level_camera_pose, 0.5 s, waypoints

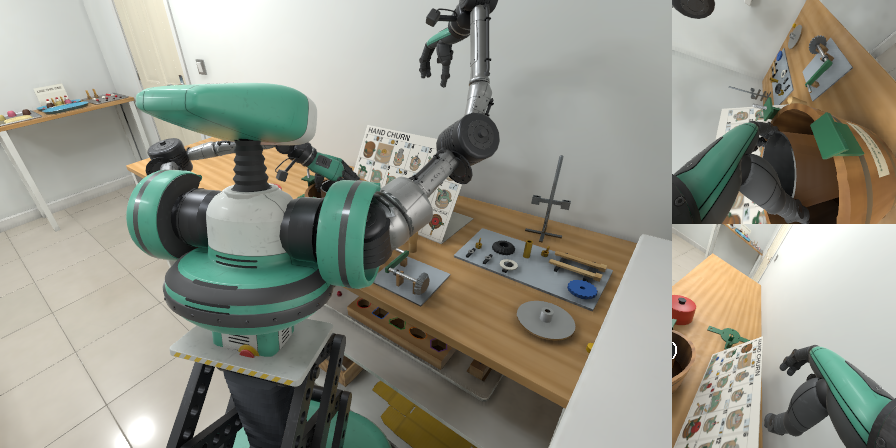R 249 206 1066, -3 99 16, -37 -16 92, 66, tips 15 6 124, 24 87 126, 6 88 126, -10 40 66, -21 39 59. L -39 498 1012, 17 89 42, -92 0 38, 96, tips 15 12 123, 21 -109 121, 4 -109 125, -12 -106 122, -28 -102 104. Base. Camera 669, -5 52 86, 100 9 0
R562551516497599516463484592066t500500500i500500500m500500500r500500500l500500500 L490624503517589542408500538096t500500500i500500500m500500500r500500500l500500500 B500500500

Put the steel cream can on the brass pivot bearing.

Ri500501500r500501500 L490626503t500501500i500499500m500499500r500499500l500499500
